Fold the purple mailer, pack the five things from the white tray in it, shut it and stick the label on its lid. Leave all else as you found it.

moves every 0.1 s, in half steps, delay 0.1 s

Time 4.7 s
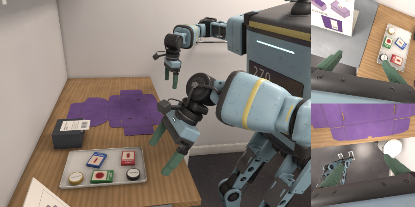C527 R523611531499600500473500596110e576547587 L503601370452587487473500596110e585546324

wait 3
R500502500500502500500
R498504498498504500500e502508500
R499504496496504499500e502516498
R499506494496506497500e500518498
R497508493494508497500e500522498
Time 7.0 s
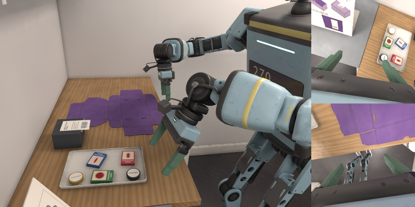C527 R516617499510598481488520597110e557574570 L504601370452587487473500596110e585545324

R485480436504492503500e448494452
R486478441506492503500e450486452
R489478447508492503500e452482453
R488472451507492505500e455476455
R489476457509492506500e461474458
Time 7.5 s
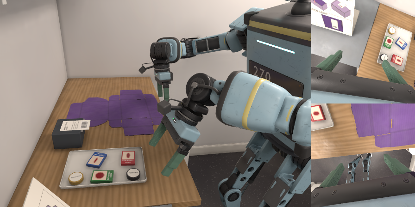C527 R512611483509599486481516597110e543571557 L504601370452587487473500596110e585545324

R488476463509494508500e464472461
R490476468509494508500e470472464
R492482474509496506500e473474467
R492480478509496506500e479474472
R493484482507496505500e482478476
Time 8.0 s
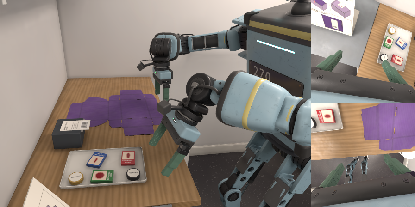C527 R509605473504600495475506597110e534564546 L504601370452587487473500596110e585545324

R494486487505498505500e487482483
R496492491504498503500e490488488
R497494495504498503500e495490493
R498498498502500502500
hold
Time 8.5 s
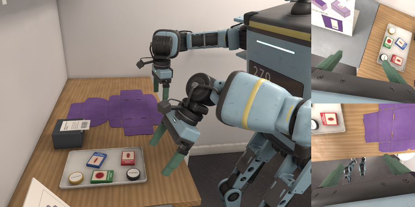C527 R508602470500600500472500596110e530560542 L504601370452587487473500596110e585546324

hold
hold
L500500500
R502510500500500498500e498522498 L502512500e498532498
R502530500501500496500e495556495 L502534500500500498500e495582495
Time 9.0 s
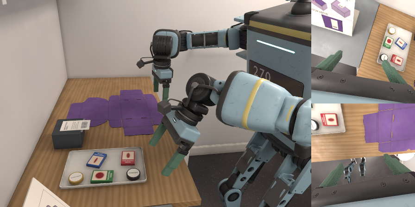C527 R508602470500600500473500596110e530559542 L504601370452587487473500596110e585546324

R502552500501500496500e491586494 L502554500501500496500e493620495
R500554500e491592494 L500556500e492626497
R500550500e491588494 L498550500e494620501
R500542500e491578492 L498540500e495606503
R500536500e491568492 L498532500e495592505
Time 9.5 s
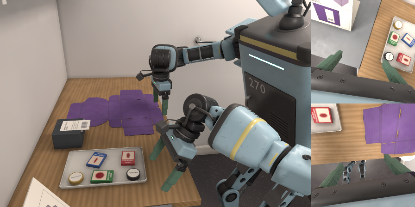C527 R508615470502600500473500596110e528580540 L504615370454588487473500596110e583574323

R498530500500500502500e491562492 L498528500500500502500e495586507
R498526500e492562490 L498524500e494586511
R500516500500500502500e492556488 L500514500499500504500e491582515
R498502500e496532491 L498500498e495556517
R498496500 L498494500
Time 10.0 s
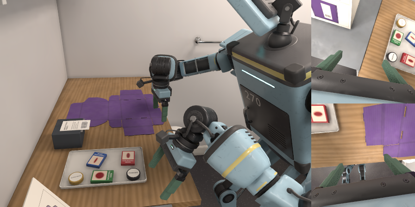C527 R508623470501600500473500596110e526597538 L504622370452587487473500596110e582598326

hold
R502506500500500500500
hold
R500502500
B501497497
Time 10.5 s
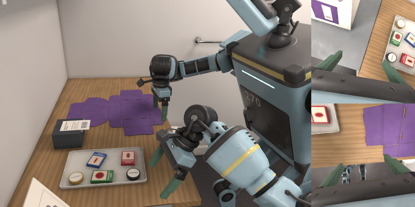C527 R508622470500600500473500596110e526598537 L504621370452587487473500596110e582601327

B502492493
B504487489
B505482485
B506478481
B506474478
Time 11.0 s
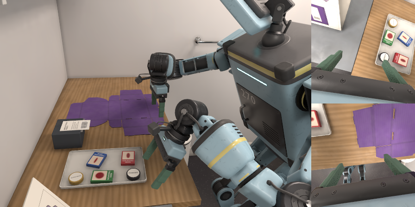C527 R505622480500600500476500597110e526598545 L497621380451587489477500597110e575601333

B507471474
B508468472
B509466470
B510464469
B510463467
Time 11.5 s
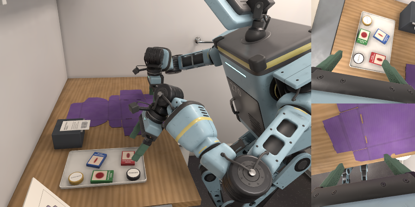C527 R501622504500600500485500599110e528598569 L484621406450587493486500599110e556601354

B509462467
B509462467
B509463468
B509465470
B509467472
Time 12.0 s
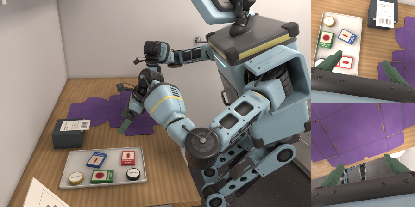C527 R499622541500600500499500600110e534598599 L469621446450587500499500600110e535601382

B508470474
B507474476
B506477480
B505481484
B504486488
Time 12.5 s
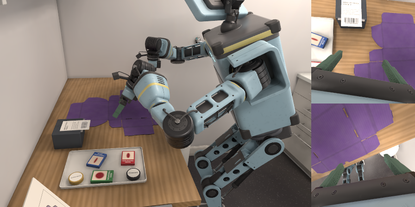C527 R500622566500600500508500600110e540598622 L462621473450587504508500600110e521601405

B503491491
hold
hold
hold
hold
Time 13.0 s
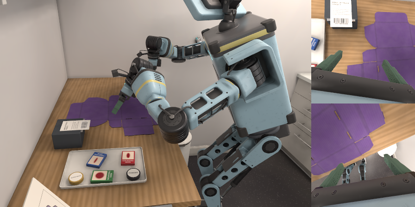C527 R501622571500600500510500600110e543598628 L460621480450587505510500600110e517601412

hold
R477504490501494506478e492488499 L517504521501494496478
R457508478499488514460e483478495 L531508542500488490460
R448508474499486518464e481474494 L539512554500486488460
R447510476499486518460e481478493 L539512554500486488460e479502549
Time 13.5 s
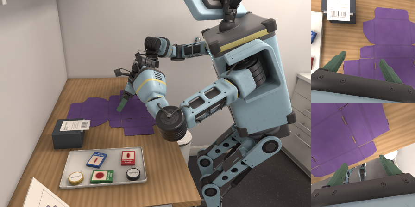C527 R495623568493600500504500600080e541596627 L465622485454589503504499600086e516601416

R448508474499486518471e482486489 L539510552500486490465e476482540
R448510472499486518462 L539512552500486488460e475470540
R446512474499486518500 L541512552500486488470e475468540
R448516474499486518470 L539516552500486488465e476470542
R451526477499486516500 L538528549500488488500e481474539
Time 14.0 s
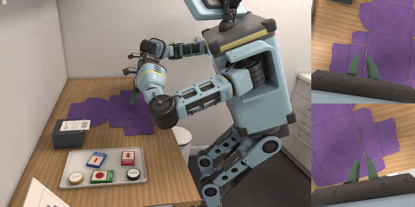C527 R480626561478597497491501600013e536593623 L475626500463593497491499600014e510597428

R459534480499488514500 L531538542500490490500e486480532
R476556488 L520556526501492494500e499504518
R489566492499498504500 L508566512e509524506
R496544497 L502544502
R500516500 L502518500
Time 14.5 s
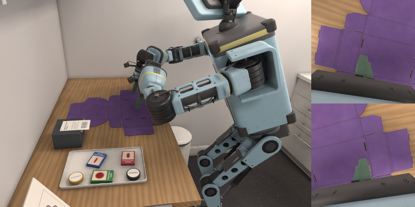C527 R473639557470595495484500599000e536598620 L481639507469595495483500599000e507596435

hold
R502500500
hold
hold
R499522506 L499522496
R498542510 L497544493
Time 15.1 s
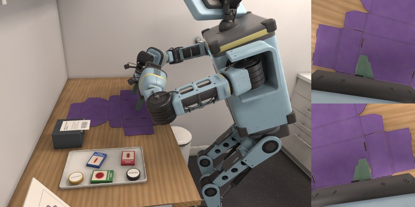C527 R473639558470595495484500599000e536599620 L481640507469595495484500599000e508597435

R498546510 L495552493
R499538508 L497544495
R499532504 L499536496
R500522502 L500524500
R500512500 L500518500
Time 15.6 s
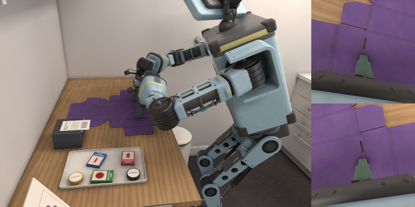C527 R472649560470595495484500599000e539603620 L480650506469595495484500599000e511602433

hold
hold
L500514500
R501510496 L496510497498502498500
R507510481500510500500 L481510480498510498500
R515510460500518500500 L462510461500518498500e502484456
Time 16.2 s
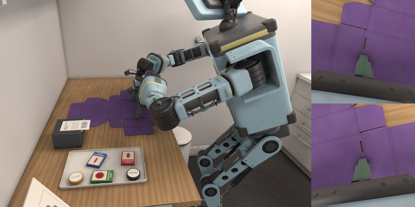C527 R472650560469595495484500599000e539603620 L480650506469595495484500599000e511602433

R522510443498522498500 L449510446500522500500e504478446
R521510439498524498500 L444510441500524500500
R521510441500524498500 L442510447498524500500
R519510449500522498500 L450510452498522500500
R512510466 L466510472
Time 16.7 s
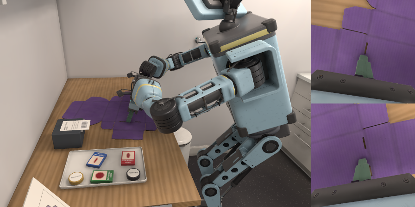C527 R477650548468595502504500600000e535608611 L469650494470595502504499600000e512597421

R505510485498504498500 L484510485498504502500
hold
hold
R495478507499500496500 L494482497
R484454522499500492500 L489460492499500496500
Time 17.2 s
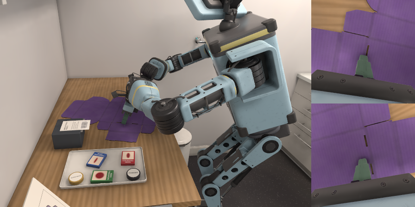C527 R478650544468595503510500600000e534609607 L465650491469595503510500599000e512596419

R460458552499500486500e484460520 L472458475498500487500
R445486578498500477500 L453480455498498477500
R433498590497500473500 L440494440497498473500
R432502587497500473500 L434500439497500471500
R436504584497500473500 L440504440497500473500
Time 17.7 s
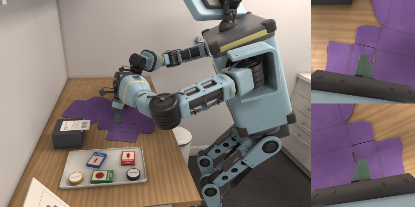C527 R469643556481598502510499600000e530601610 L458644484481598502509500600000e510591419

R446504574498500477500 L450504450498500477500e484478534
R468502543498500487500 L471502470498500487500
R489500516
hold
hold
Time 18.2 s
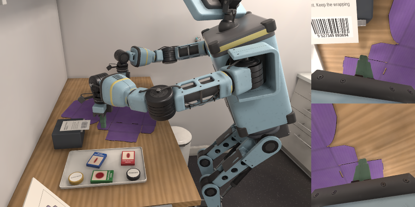C527 R456644574500600499510501600000e525594606 L446644472500600500510500600000e507587425

R500524502 L504524499
R498544502 L506544499
R500544500 L506542501
R498526498 L503526507
R499514492 L502514511
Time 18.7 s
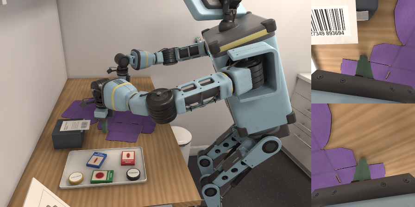C527 R455650574500600500510500600000e526597605 L447651472500600500510500600000e508590425

R499506484 L501506514
R500506480 L501506518
R497506481 L501506516
L501506514
R498506489
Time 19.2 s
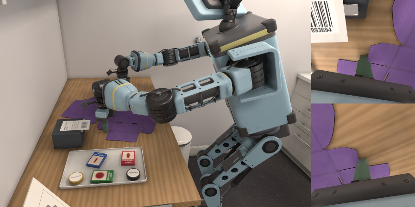C527 R455651572500600501510499599000e525597603 L447652474500600499509501600000e507591428

hold
R498506489498498500500
hold
R498500489
R498492489496498501500
R499472486486498501500
R498454479471500503500
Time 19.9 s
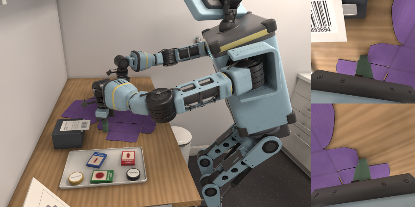C527 R455651572500600501510499600000e525597603 L447652474500600498509502600000e507591428

R497456473459500503500
R495468471451498503500e517508528
R496480467448498505500
R497486463452500506500
R495492459469500505500
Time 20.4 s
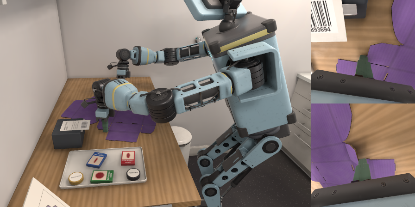C527 R455641568497596471510529595000e529598609 L447652474500600498509502600000e507591428

R494496452489500502500
R493506446517500497500
R493514448537500497500
R495524450543500496500
R496534457537500497500
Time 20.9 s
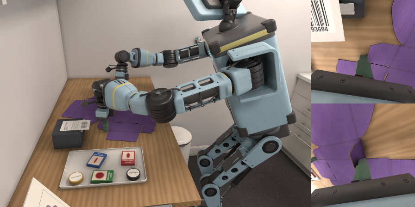C527 R454641554497594467509534594000e525599602 L447652475500600499509501600000e507591428

R497538469523500498500
R497536481
R497532491502500500500 L502504513
R499526496 L503502519
hold
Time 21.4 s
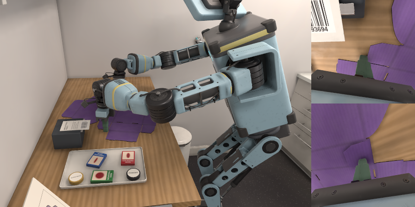C527 R453649546498599484510516598000e522598590 L447652475500600499509501600000e507591428

R500518498
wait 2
R500518498 L501498516
L501490518506502499500
L500472522517502497500
L501456529529502497500
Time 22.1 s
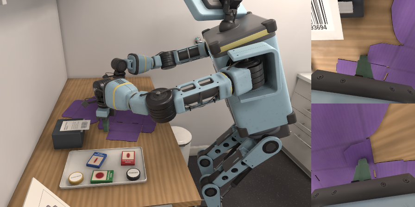C527 R453649546498599485509515598000e522598590 L447651475500600498509502600000e507591428

L503458531541502495500
L502466533552502495500e515508464
L503478537554502495500e516518468
L503484539550502495500
L505496550531502495500
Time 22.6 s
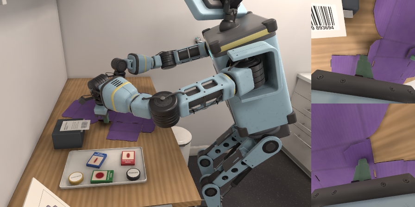C527 R453649546498599485510515598000e522598590 L448641480502594533509467594000e510591420

L506508558509500497500
L506520566482500501500
L502516557463500503500
L503524551459500505500
L502534543463500503500
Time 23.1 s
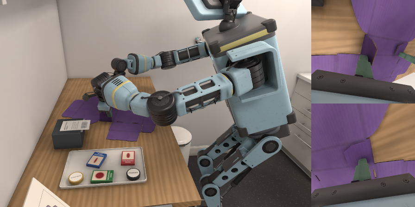C527 R453649546498599485510515598000e522598590 L449641493504593537509463592000e507592429

L501538531477500502500
L500536520
L499522508
hold
L498502500
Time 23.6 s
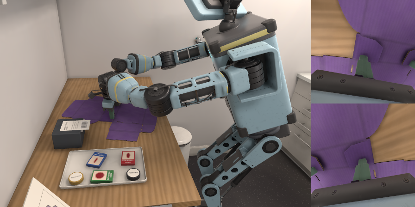C527 R453649546498599485510515598000e522598590 L450650502501599516509484598000e505592441

hold
hold
hold
L498504500
L496504499
hold
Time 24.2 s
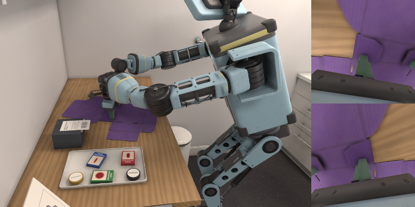C527 R453649546498599485510515598000e522598590 L450650502501599516509484598000e505592441

hold
hold
R502482500502500498500 L497468495496500501500
R501444506507500497500 L497432491492500501500e490460490
R499404514508500499500e487450516 L502408486492500501500e486446485
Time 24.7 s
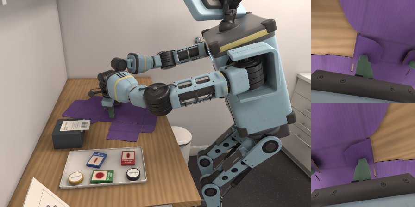C527 R453647546499599486510514599000e521598590 L449645501501599514509486599000e505591441

R513400521508500499500 L516410480490500500500
R543430532508500499500 L541440463492500501500
R574470542506500499500 L568478447492500501500
R593494549506500499500e541514591 L585502436492500499500
R601500551507500497500e546498596 L589502435494500499500
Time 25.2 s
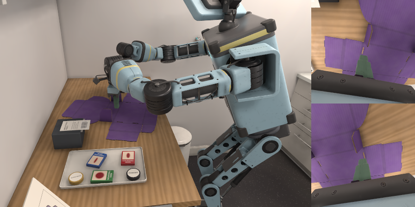C527 R464629554498600494510507599000e522592601 L460630492500600506510494599000e505583430

R603504549507500497500e548486594 L591506433494500499500
R605510549507500497500e554492587 L591512433494500499500
R601524547505500497500e560506574 L586526438494500499500
R596544544503500496500 L581544443
R581564535 L569564454498500498500
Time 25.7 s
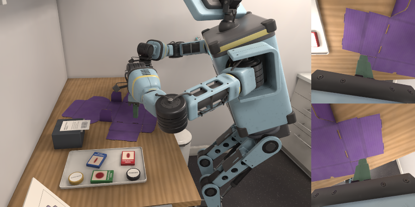C527 R491632567499600499510501600000e536591625 L484633475499600501510499600000e514586407

R564572526 L555572463
R536546515 L532546481
R511516504 L511516494
R500502500
hold
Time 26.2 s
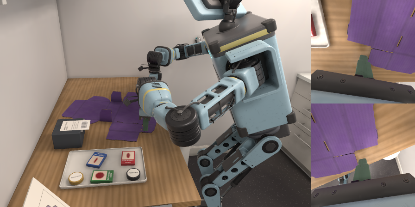C527 R502643572500600500510500600000e548596633 L493644468500600500510500600000e523592397

hold
hold
hold
L500498500
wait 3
R503522496 L499522504
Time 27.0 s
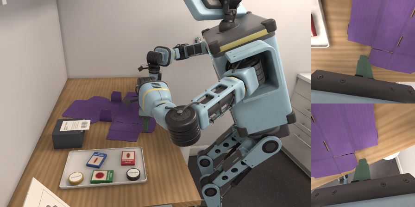C527 R502644572500600500510500600000e548596633 L493644468500600500510500600000e523592398

R504542491 L497542506e499512508
R501542492 L497542506
R499528494 L499528506
R499514492 L503514509
R499504486 L501506514
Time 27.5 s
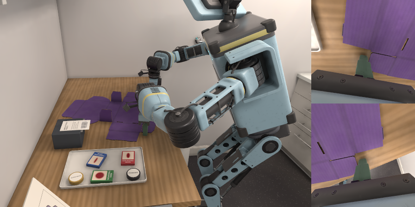C527 R502651570500600500510500600000e548600632 L493651469500600500510500600000e523594399

R499504482 L502506521
R497504483 L503504519
R498504487 L503504515
hold
hold
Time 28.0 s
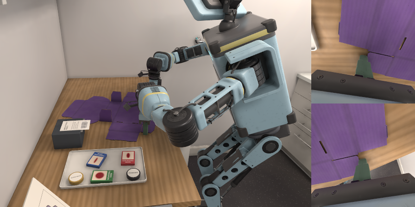C527 R502651568500600501510499599000e546600630 L493652471500600499509501600000e521595401

R498500487
R498492487
R497472483484498501500
R498454477471498503500e516482523
R499458471459498505500
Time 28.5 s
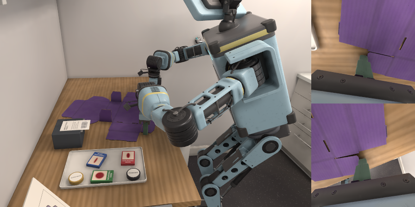C527 R502649568500600499510501599000e547600630 L493652471500600498509502600000e521595401

R497468469450500505500
R498480467446500505500
R497486463448498505500
R496494453467500504500
R495500450489500502500
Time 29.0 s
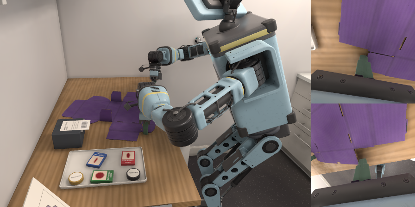C527 R502640560496590456509544590000e557599638 L493652472500600499509501600000e521595401

R496506444516500499500
R493512446537500497500
R493522450543500496500
R494532456537500497500
R497536469523500498500
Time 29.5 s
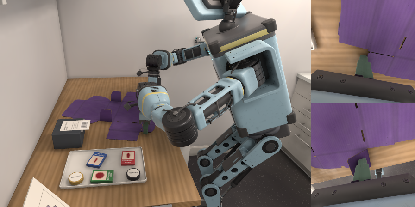C527 R500644546498597478509522597000e543602625 L493652472500600499510501600000e521595402

R499534482 L501504506
R499532492502500500500e497508491 L500504510
R499526496 L501502514
R498504500500500500514 L498500498500500500500
R500504498500500500505
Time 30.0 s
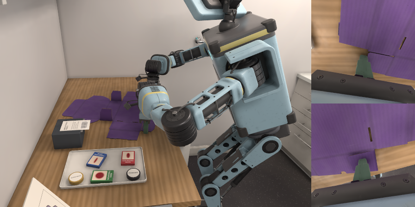C527 R500649543498599484510516598000e538604618 L493652474500600500510500600000e520595402

hold
hold
hold
R500506500
R500510500 L500500502
R500514500 L503502509
